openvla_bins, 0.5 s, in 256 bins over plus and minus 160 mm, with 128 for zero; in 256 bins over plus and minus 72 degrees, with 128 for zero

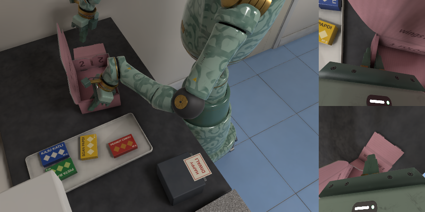R -324 -284 1174, -32 63 71, 44 -57 69, 0. L -257 0 1046, -56 61 56, -29 -78 55, 9. Base. Camera 880, 0 -59 -81

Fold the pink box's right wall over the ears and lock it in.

101 107 179 150 71 97 0 128 128 128 128 128 128 14 128 128 128
